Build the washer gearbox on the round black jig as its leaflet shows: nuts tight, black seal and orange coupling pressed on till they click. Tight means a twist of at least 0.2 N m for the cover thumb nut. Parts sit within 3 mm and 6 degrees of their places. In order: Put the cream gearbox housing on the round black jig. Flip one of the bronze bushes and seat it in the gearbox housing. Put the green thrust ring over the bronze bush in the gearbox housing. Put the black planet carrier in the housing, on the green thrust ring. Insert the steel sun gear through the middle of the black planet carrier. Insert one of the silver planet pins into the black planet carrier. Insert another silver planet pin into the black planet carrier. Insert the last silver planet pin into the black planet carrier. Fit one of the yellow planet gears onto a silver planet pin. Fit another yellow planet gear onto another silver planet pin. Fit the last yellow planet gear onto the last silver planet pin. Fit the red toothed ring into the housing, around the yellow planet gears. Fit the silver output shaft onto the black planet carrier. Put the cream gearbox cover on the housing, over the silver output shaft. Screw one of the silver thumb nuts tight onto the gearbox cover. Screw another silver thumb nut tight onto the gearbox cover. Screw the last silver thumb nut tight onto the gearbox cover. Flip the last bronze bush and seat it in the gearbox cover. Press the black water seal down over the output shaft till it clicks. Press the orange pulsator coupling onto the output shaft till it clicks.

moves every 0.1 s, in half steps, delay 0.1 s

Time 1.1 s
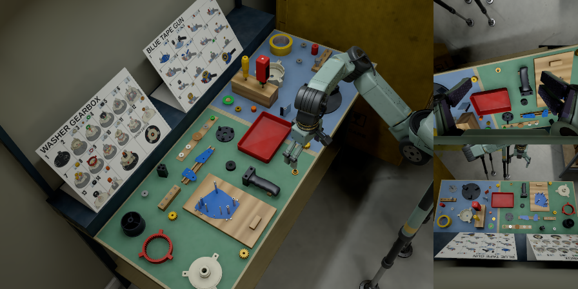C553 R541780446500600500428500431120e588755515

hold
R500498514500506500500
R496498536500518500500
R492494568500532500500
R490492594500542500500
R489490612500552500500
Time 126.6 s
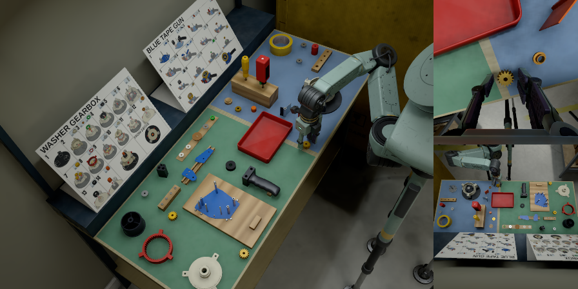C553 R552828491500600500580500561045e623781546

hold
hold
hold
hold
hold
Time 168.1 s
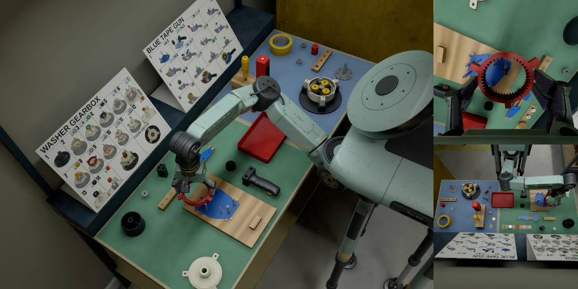C553 R454800431499600500402499520101e512760494

R592502591
R594502593500498498500
R594502593
R592502591
R592502591
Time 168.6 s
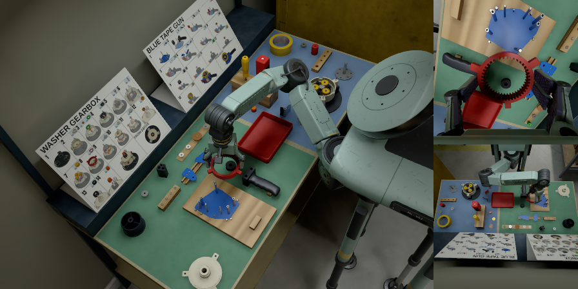C553 R479801456499600500402499519101e538764516

R592502591
R594502593e633518529
R592502591e653492508
R594502591500498498500e655494494
R590504589e647502483
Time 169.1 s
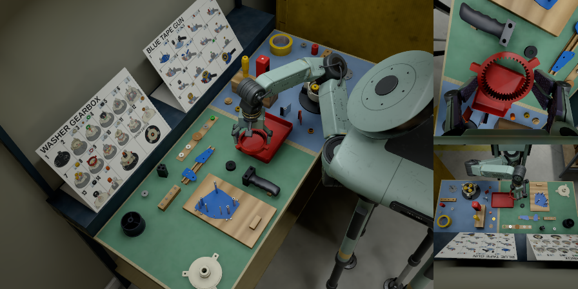C553 R504802480499600500402499519101e573770526

R590504591e646498466
R594502593e637502457
R592502591e625502448
R594504593e616498439
R592504591500498498500e598496436
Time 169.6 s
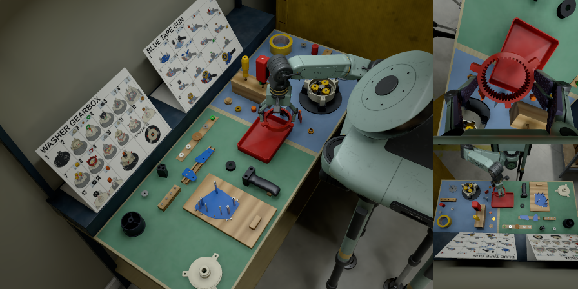C553 R528803504499600500402499518101e610771517

R592504593e584500439
R592504593e572494437
R594502593e560500445
R594502593e548492447
R594504593e535498459
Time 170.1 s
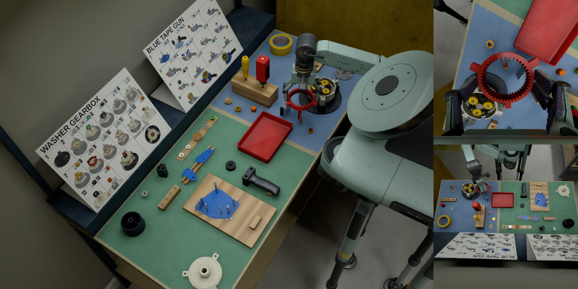C553 R553804529500600499402500517101e632771501

R592504593e527506472
R581506583502498498500e517494474
R569510569e512490480
R543518544e508502491
R517526521502500500500e506512499
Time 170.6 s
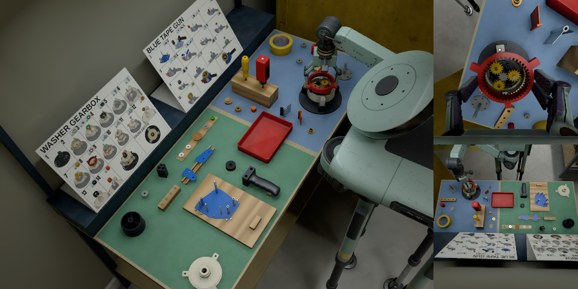C553 R574806550500600499401500517101e639771493

R503520507
hold
hold
hold
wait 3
R500504500500504500500
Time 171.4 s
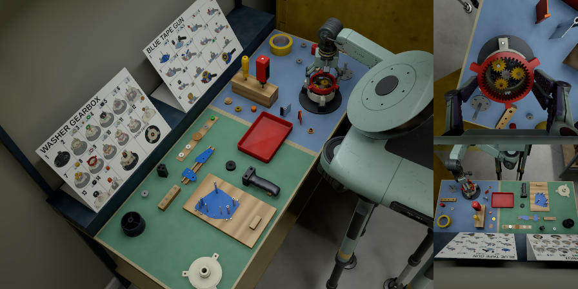C553 R575809551500600500401500516101e640772493

R500508500500508500500
R500510500500510500500
R500510500500510500500
R500506500
hold
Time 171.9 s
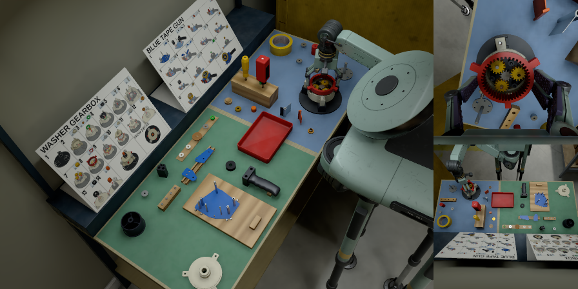C553 R575811551500600500403500524101e640772493

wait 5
R500500500500500502500
R500502500502500502500
R500502500502500502500
R500504500502500502500
R500504500
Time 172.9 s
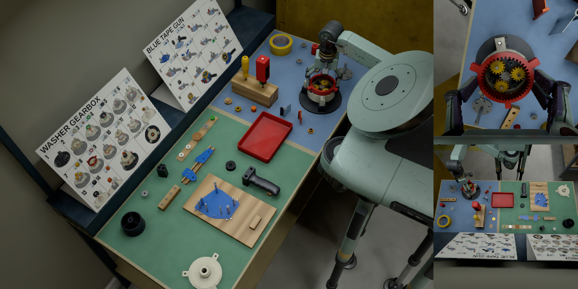C553 R575811551499600501403498524101e641773492

R500506500
R500500500
hold
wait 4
R500496502
R500494502
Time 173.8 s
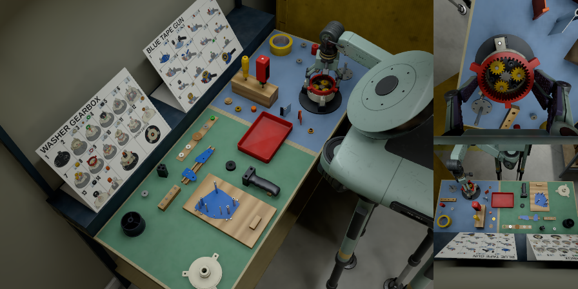C553 R575812551498600501403497523101e641774492

R500492500
R500494498
R500496500
R500498500
hold
hold
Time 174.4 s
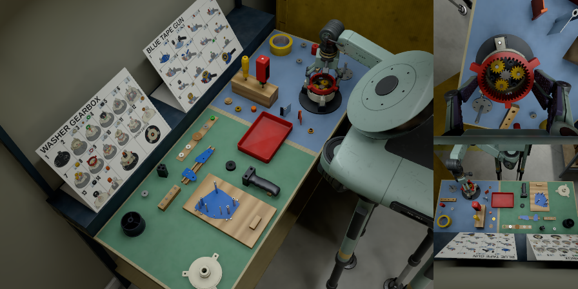C553 R575810551498600501403498523101e641773492

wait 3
R500478502
R494458509
R474460534
R452472565498500498500
R437484584
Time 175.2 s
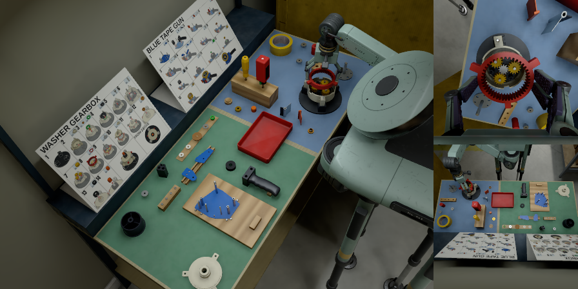C553 R573804554497600501403497523101e637770495

R432492590
R432508590
R437530583
R450564566502500498500
R463590550
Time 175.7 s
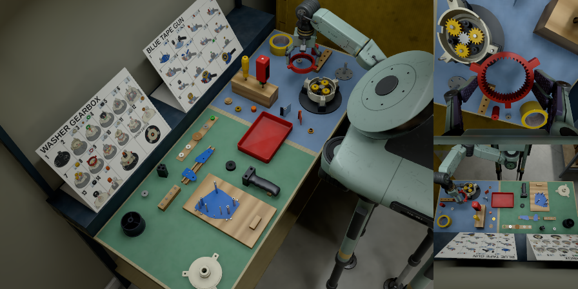C553 R556804577499600499403499523101e615769514

R478594531
R487584518
R494564509
R498542502
R500520500
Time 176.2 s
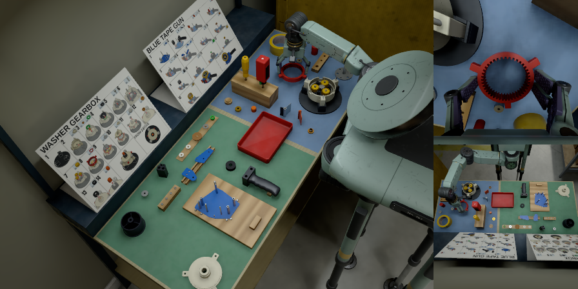C553 R550826585500600500403500523101e611780520

hold
hold
hold
R500500498
R500504498
R500508500500500498500
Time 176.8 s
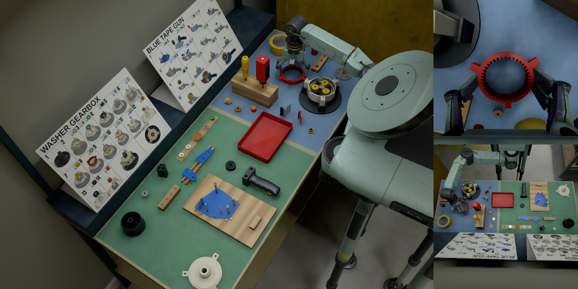C553 R550828585499600500403499523101e611781520

R500510500
hold
R500502500
hold
hold
R500502500500500500515
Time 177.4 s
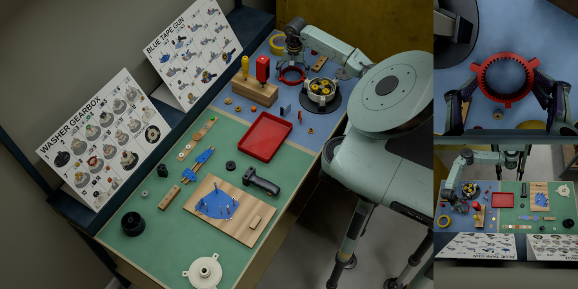C553 R549830585500600500403500523101e611782520

hold
hold
hold
hold
hold
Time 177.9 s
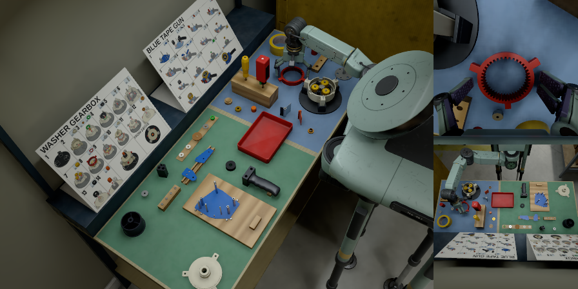C553 R549830585500600500403500523116e612782520

R500494500
R500484500
R500476500
R500472500
R500478500
hold
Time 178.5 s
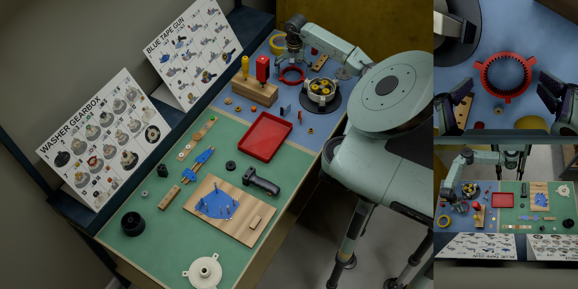C553 R549826585500600500403500523116e611780520

hold
hold
R508482491500514500460
R514464480500530500460e513470484
R524446466500550500460
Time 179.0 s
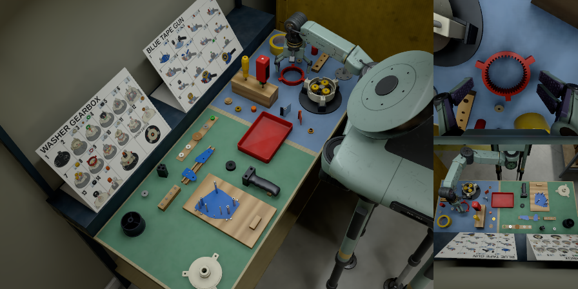C553 R550823584500600500404500527114e611778519

R532440455500566500460
R538436446498576500460e540462458
R540438442498580500460e541476460
R541456440498584500460e545490461
R540478442498584500460e550498460
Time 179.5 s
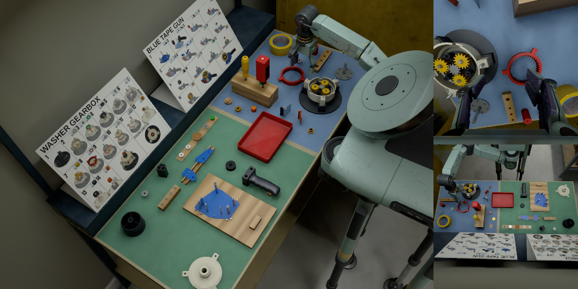C553 R559807572500600501436500577074e621768509

R540492442498584500460e550502458
R540496442498584502460e551504454
R541498440498584502500e549506452
R541500440498584500500e547504449
R537502448498574500500e540506456
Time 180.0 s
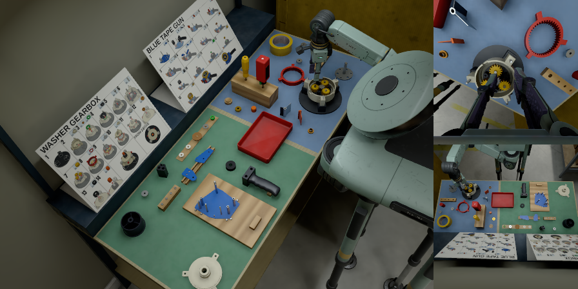C553 R570804556500600500509500600028e634768497

R532504457498564500500e532512465
R521512471498542500500e523508473
R509518485498520500500e514498480
R503514494500508500500e506494489
hold
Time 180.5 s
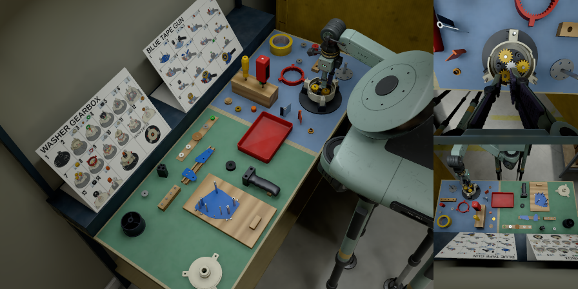C553 R576806546500600500554500584016e642769488

hold
R502500500
hold
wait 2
R500506500
R502514502
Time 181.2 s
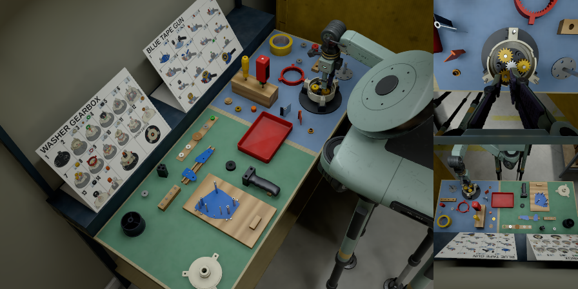C553 R577807546500600500555500583016e642769488

R502522502
R500524500
R500518500
R500512500
R500506500
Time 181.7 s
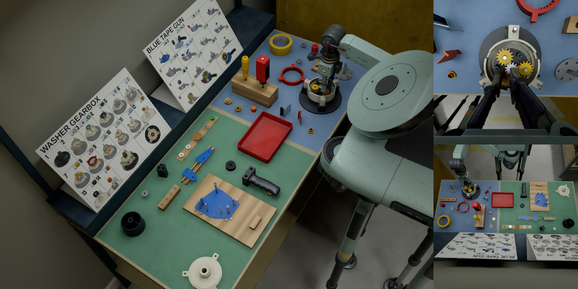C553 R577812546500600500555500583016e643771488

hold
hold
R500500500500500500484
hold
hold
hold
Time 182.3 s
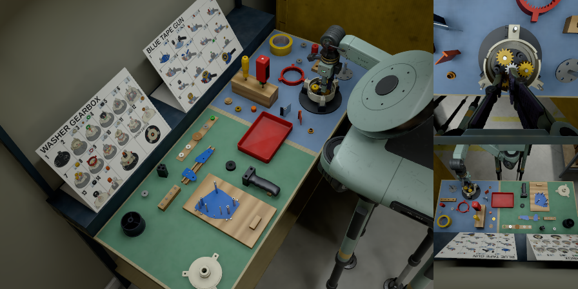C553 R577813546500600500555500583009e643772488

hold
hold
hold
hold
hold
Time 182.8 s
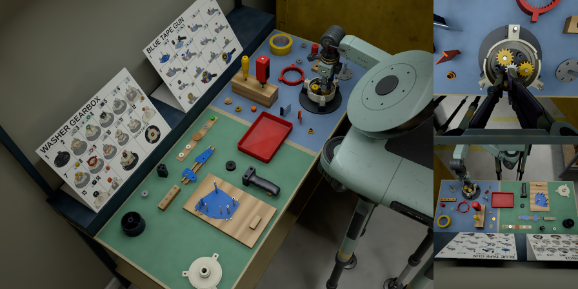C553 R577813546500600500555500583007e643772488

hold
R498500502
hold
hold
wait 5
R502500500
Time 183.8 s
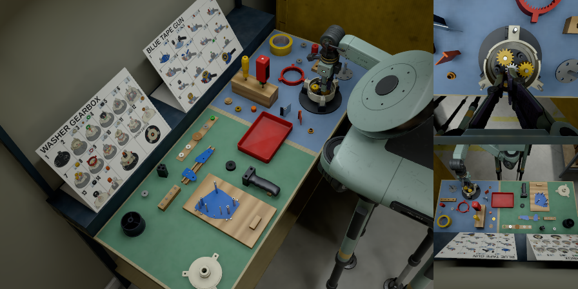C553 R577813546500600500555500583006e643772488

R502500498
R502500498
hold
hold
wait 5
R500500502
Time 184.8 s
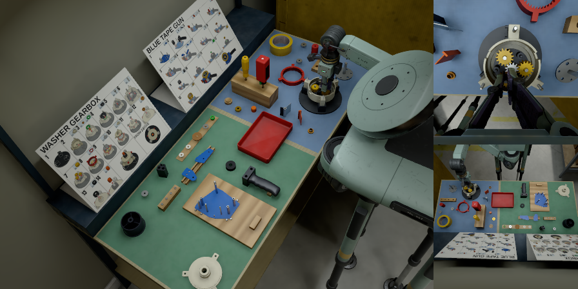C553 R577813546500600500555500583006e643772488

hold
R500500502
hold
hold
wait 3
R500500500500500500510
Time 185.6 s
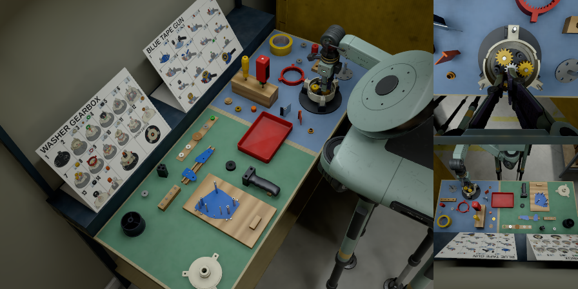C553 R577813546500600500555500583006e643772488

R500500500500500500507
hold
hold
R500494500
R500484500
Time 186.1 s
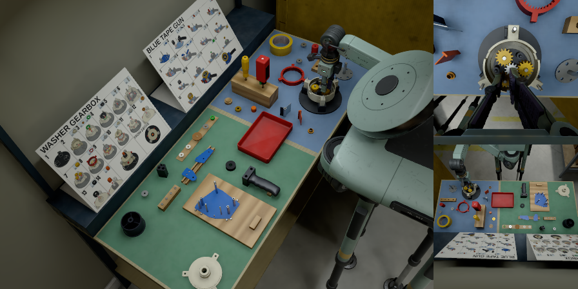C553 R577813546500600500555500583014e643772488

R500476500
R500472500
R500478500
R500490500
R500498500
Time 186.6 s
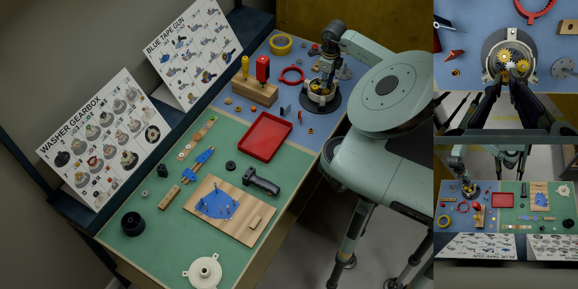C553 R577807546500600500555500583014e642769488

hold
hold
R487498518500502500540e488508522
R473496540500506500540e470506544
R455494561500508500540
R444492576500510500540
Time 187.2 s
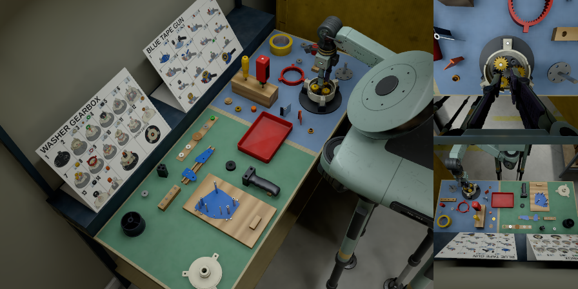C553 R573806552500600500557500582022e639770493

R436502586500512500540
R433520592502512500540
R438542587502512500540
R443558582502512500540
R452562569502510500540
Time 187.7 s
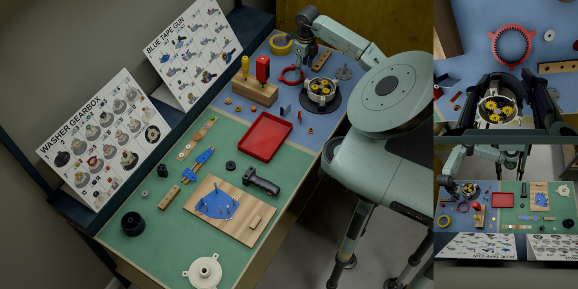C553 R556811575500600499566501575065e620770511

R460560556502508500540
R476548532504504501538
R490536512
R499520504
hold
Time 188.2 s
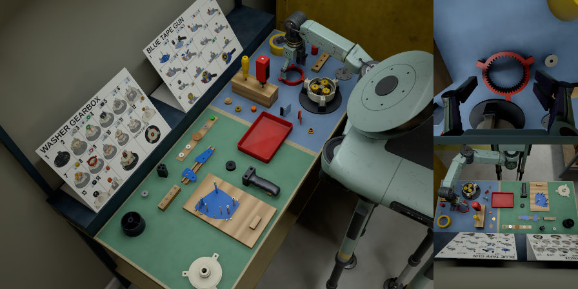C553 R549824584500600500569500572109e610777519

R502500500500500500500
hold
R500500500
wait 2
R500506500
R500514500
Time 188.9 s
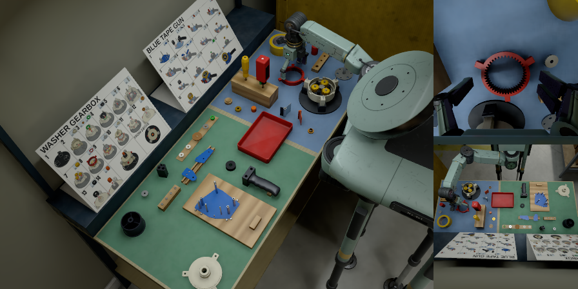C553 R549824585500600500569500572116e610777519

R500520500
R500522500
R500518500
R500512500
R500506500
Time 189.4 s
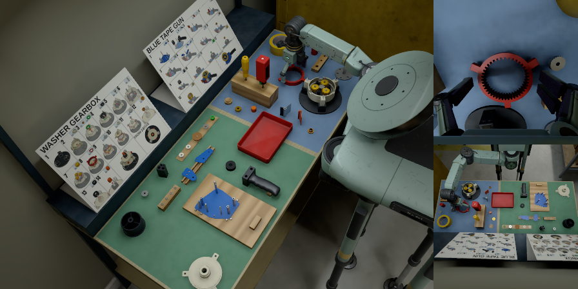C553 R549829585500600500569500572116e611779520

hold
hold
hold
R500500500500500500476
hold
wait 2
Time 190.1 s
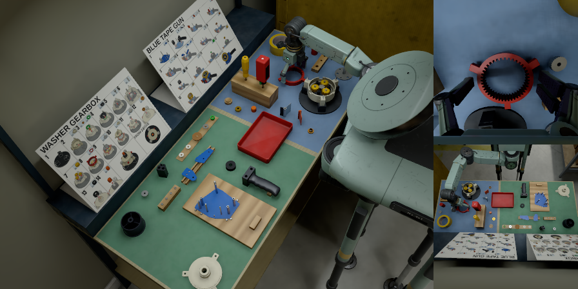C553 R549830585500600500569500572112e611780520

hold
hold
hold
hold
R500488500
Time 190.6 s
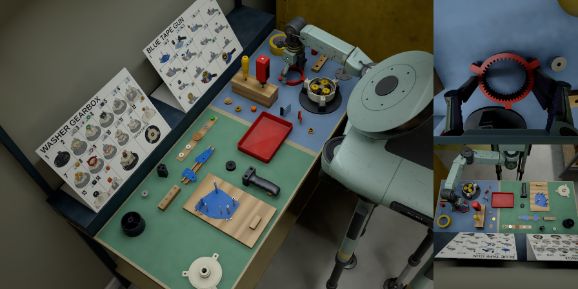C553 R549830585500600500569500572101e611780520

R500468498
R505442493
R513418484
R518402477500498500500
R524394470
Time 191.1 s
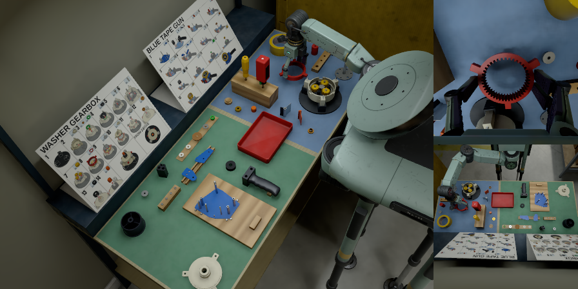C553 R551819583500600500569500572101e611774518

R534418453498498500500e529470471
R552460432498496500500e562494458
R565496418498494500500e585508444
R571508409498494500500
R564512414498494500500
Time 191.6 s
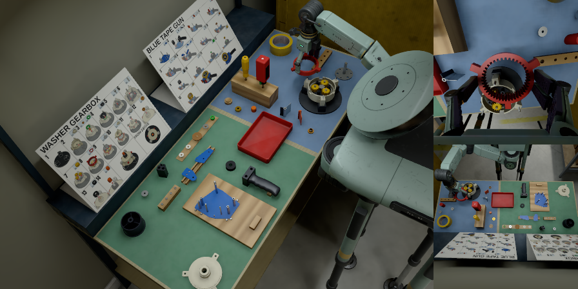C553 R562802568500600501566500575101e623768507

R558516423
R540522446496498499500
R519528473
R506526491498498500500
R502512498
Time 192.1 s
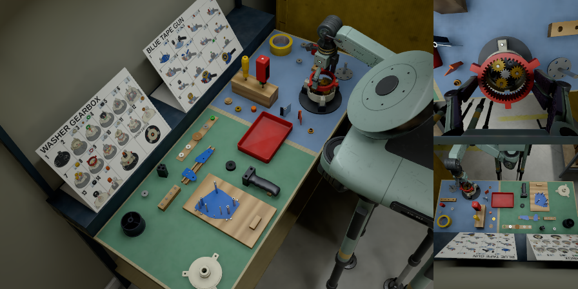C553 R575807552500600500564500577101e639772494

hold
hold
hold
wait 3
R500504500500502500500
R500510500500504500500
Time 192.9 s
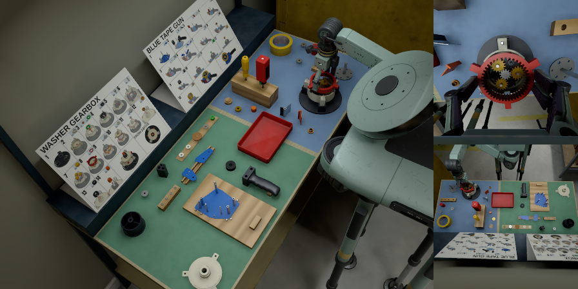C553 R575809551500600500564500577101e639773494

R500512500500506500500
R498510500500506500500
hold
R500502500
hold
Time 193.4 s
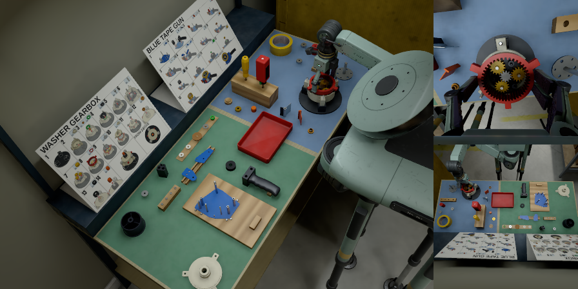C553 R575811551500600500567500574101e640773494

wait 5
R500500500498500500500
R500502500
R500504500
R500504500
R500504500
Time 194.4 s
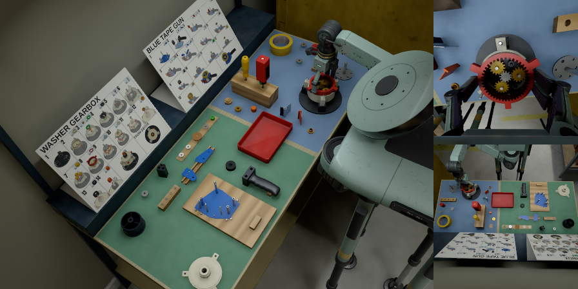C553 R575812551500600499567501575101e640774494

R500504500
R500504500
R500504500
R500504500500498500500
R500502500502494500500
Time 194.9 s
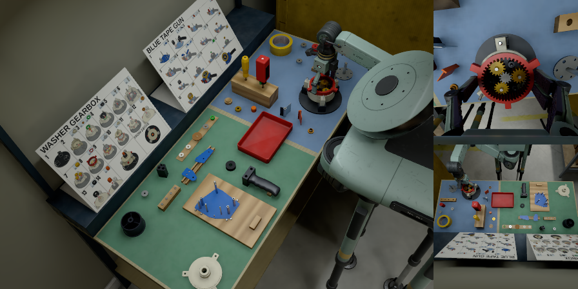C553 R575813551500600499567501575101e640774494

R500502500502494500500
R500504500
R500506500
R500506500
R500506500
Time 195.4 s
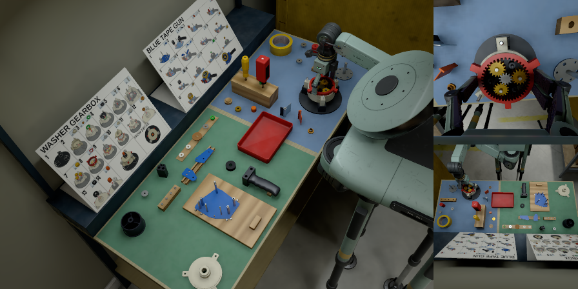C553 R575814551500600500564500577101e640775494

R500506500
R500500500
hold
hold
hold
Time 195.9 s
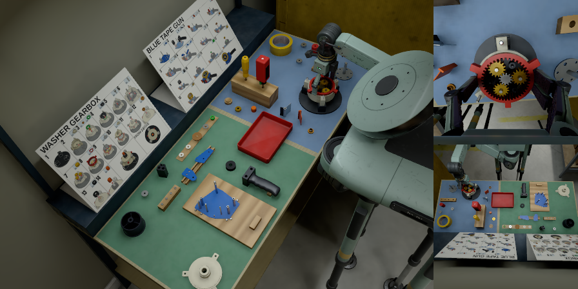C553 R575814551500600500564500577101e640775494

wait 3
R500498500498498500500
R498496500496496497500
R498496500497498495500
hold
R500502500498500500500
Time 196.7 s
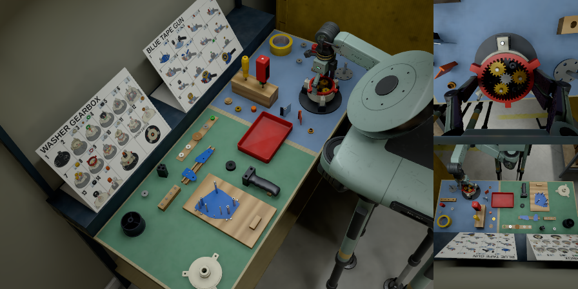C553 R574814551503600498563500578101e639774495

R500506500
R500506500
R500504500
hold
hold
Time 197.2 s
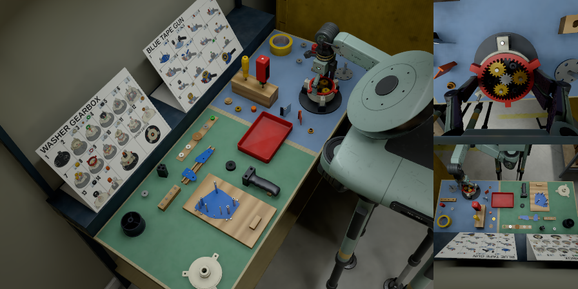C553 R575815551502600497563501578101e639775495

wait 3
R500500500500502500500
R500502500
hold
R500504500
hold
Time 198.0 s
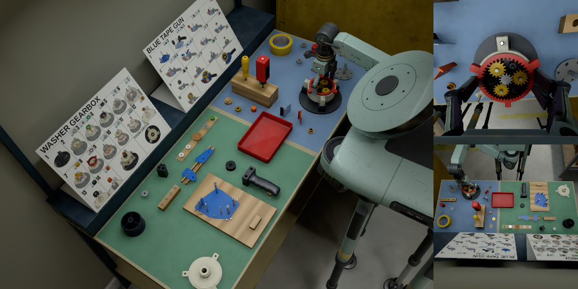C553 R575815551503600497564501577101e639775495

hold
R500500500500500500500
hold
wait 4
R500500500500500500510
R500500500500500500507
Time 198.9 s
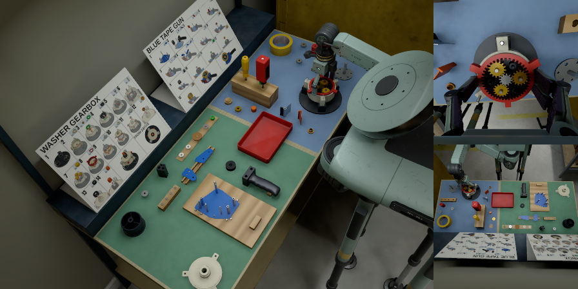C553 R575815551503600498564500577101e639775495

hold
hold
R500494500
R500484500
R500476500
